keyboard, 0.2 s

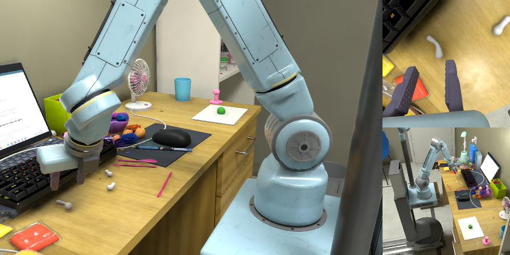R -225 332 617, -29 92 28, 80 7 60, 40. Camera 1235, 1 33 94, 100 -2 0

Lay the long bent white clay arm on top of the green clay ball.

> a2 f10 w1 q5
